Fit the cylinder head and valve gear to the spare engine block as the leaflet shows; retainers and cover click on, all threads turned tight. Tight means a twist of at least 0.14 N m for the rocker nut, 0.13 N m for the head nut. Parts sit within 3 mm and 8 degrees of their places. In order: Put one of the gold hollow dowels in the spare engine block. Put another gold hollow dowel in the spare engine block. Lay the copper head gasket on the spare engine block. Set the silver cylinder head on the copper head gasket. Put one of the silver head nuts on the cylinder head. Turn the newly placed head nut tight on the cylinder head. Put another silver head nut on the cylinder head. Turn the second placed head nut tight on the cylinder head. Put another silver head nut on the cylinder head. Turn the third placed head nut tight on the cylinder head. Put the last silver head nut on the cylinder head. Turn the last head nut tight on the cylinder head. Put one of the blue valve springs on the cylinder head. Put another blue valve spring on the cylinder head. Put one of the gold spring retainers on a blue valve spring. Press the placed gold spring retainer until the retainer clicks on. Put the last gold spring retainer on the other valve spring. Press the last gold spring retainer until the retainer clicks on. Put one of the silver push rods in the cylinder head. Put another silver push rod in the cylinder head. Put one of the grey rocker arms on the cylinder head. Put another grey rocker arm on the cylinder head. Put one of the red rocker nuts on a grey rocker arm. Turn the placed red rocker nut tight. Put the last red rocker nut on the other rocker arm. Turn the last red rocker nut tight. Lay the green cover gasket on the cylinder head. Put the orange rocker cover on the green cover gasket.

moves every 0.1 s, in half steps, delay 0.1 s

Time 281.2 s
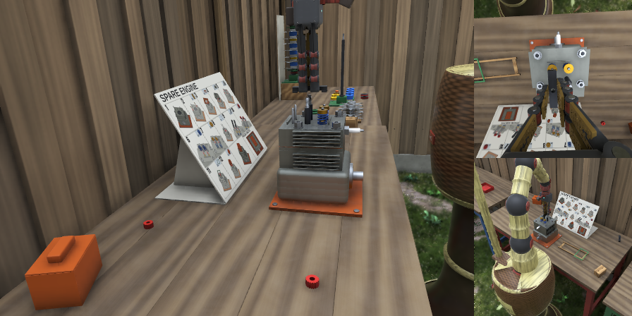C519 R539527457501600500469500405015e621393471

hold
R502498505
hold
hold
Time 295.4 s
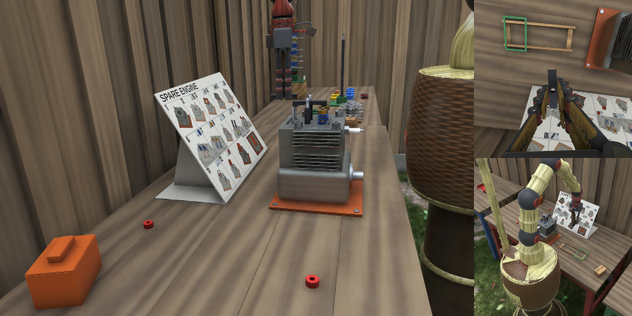C519 R532540513499600501486501401015e604395495

R520454380498508499500
R514454380498508499500
R507456377498510499500
R500458377496510499500
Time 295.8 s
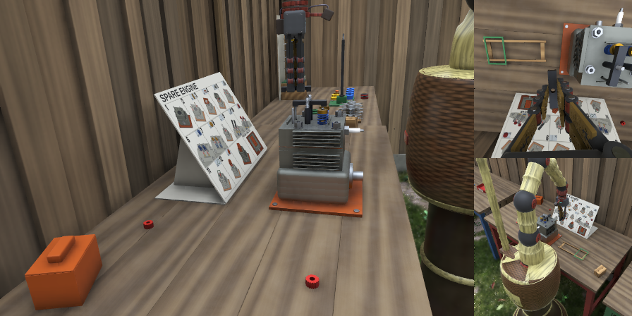C519 R537531486499600501479501402015e613389484

R496462377496510499500
R494470381498508499500
R495482390498508499500
R496500418
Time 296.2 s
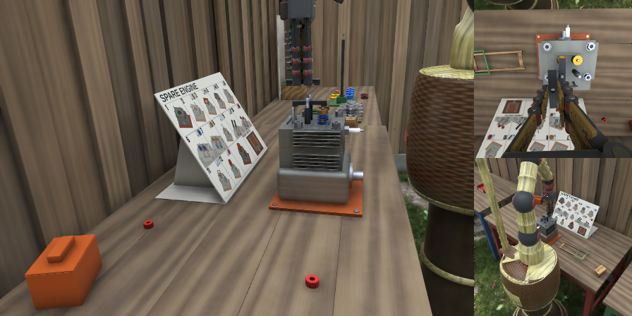C519 R536523457500600501472501404015e616388473

R496514452497504501500
R501518481
R502512494
R503504499498500499500
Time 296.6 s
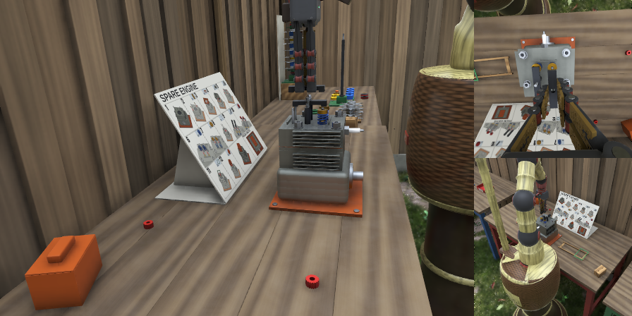C519 R536527448500600501469500405015e613389470

hold
hold
hold
hold
R501498503
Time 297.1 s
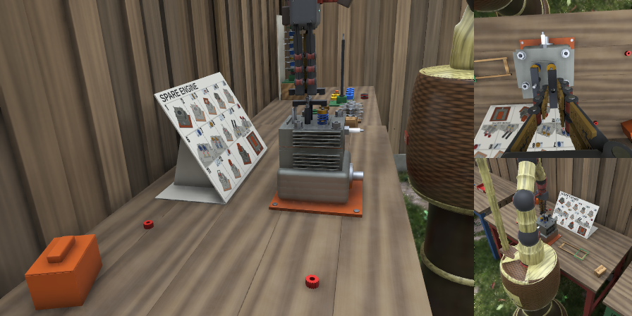C519 R536527447500600500469500405015e613390470

R502498505
R502498505
hold
hold
